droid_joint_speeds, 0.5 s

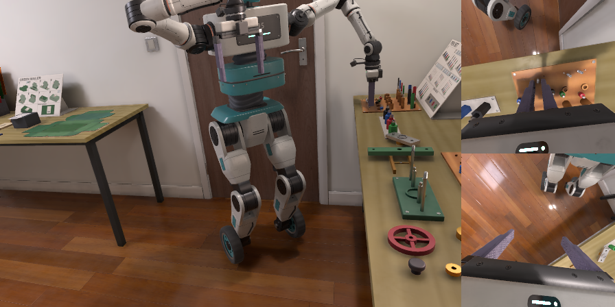R joints 120 50 -98 113 -66 97 -117, 388 -209 1076, 0 0 -100, 0 100 0, 128. L joints 31 110 -82 110 93 -38 47, 194 558 770, 0 0 -100, -73 68 0, 17. Torso joints 361. Base. Camera 1389 -687 1264, -86 34 -39, 42 90 -13

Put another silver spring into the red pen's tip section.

[0.00, 0.00, 0.00, 0.00, 0.00, 0.00, 0.00, 0.00, 0.00, 0.00, 0.00, 0.00, 0.00, 0.00, 0.00, 1.00, 0.000, 0.000, 0.000, 0.000]
